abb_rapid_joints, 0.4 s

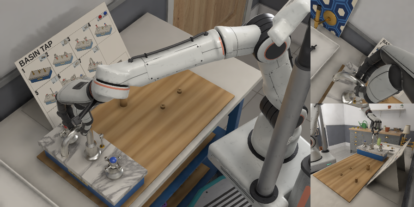R joints -76 15 82 -57 79 48, 318 581 259, 0 0 -100, 97 26 0, 17, tips 21 46 177, 34 85 178, 9 84 178, -14 61 80, -31 59 72. Torso joints 412. Camera -523 920 1352, 54 -39 -75, -58 -82 1
MoveAbsJ [-75.7,15.1,82.1,-57.4,79.2,47.8], vmax, fine, tool0;
g_MoveTo 17.0;
Set_thumb [20.9,46.1,176.7];
Set_index [33.5,84.9,178.0];
Set_middle [8.7,83.8,178.4];
Set_ring [-13.9,60.5,79.5];
Set_little [-31.0,59.0,72.0];
Set_torso [412.4];

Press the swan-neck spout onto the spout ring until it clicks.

MoveAbsJ [-75.7,15.1,81.9,-57.4,79.4,47.7], vmax, fine, tool0;
g_MoveTo 27.6;
Set_thumb [20.7,39.9,176.7];
Set_index [33.3,92.2,178.0];
Set_middle [8.7,92.0,178.4];
Set_ring [-13.9,59.8,81.7];
Set_little [-31.0,58.0,74.0];
